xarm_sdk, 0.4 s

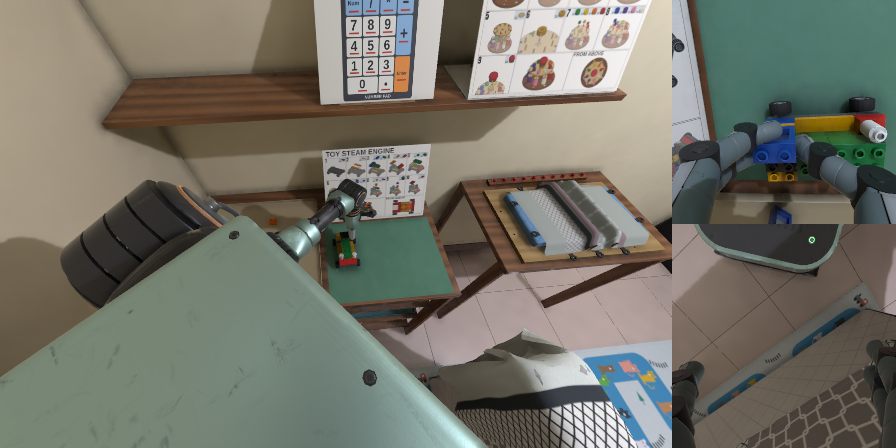R 102 -332 687, 0 0 -100, 97 26 0, 126, tips 0 -75 146, 12 74 147, -12 74 147. L 503 353 894, 8 0 -100, -71 -70 -6, 16, tips 0 15 143, 12 -10 145, -12 -26 146. Base. Head 44 56. Camera 101 48 1685, 40 39 -83, 69 -72 0
right.set_servo_cartesian([102.3, -331.8, 687.4, 179.9, 0.2, 104.9])
right.set_gripper_position(850)
right.move_thumb(0.0, -75.0, 145.6)
right.move_index(11.5, 73.7, 146.7)
right.move_middle(-11.5, 73.7, 146.7)
left.set_servo_cartesian([502.7, 352.6, 894.3, -176.6, -3.4, -45.9])
left.set_gripper_position(106)
left.move_thumb(0.0, 15.0, 143.5)
left.move_index(11.5, -9.7, 145.0)
left.move_middle(-11.5, -25.9, 145.5)
base.move(0.0, 0.0, 0.0)
head.move(43.9, 55.9)

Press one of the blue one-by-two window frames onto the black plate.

right.set_servo_cartesian([102.8, -331.4, 687.5, 180.0, 0.3, 104.9])
right.move_thumb(0.0, -74.9, 145.6)
right.move_index(11.5, 73.6, 146.8)
right.move_middle(-11.5, 73.6, 146.8)
left.set_servo_cartesian([501.0, 352.6, 885.6, -176.9, -3.3, -45.9])
left.set_gripper_position(5)
left.move_thumb(0.0, -3.6, 134.8)
left.move_index(11.5, -12.3, 145.9)
left.move_middle(-11.5, 7.1, 131.5)
head.move(43.7, 55.9)
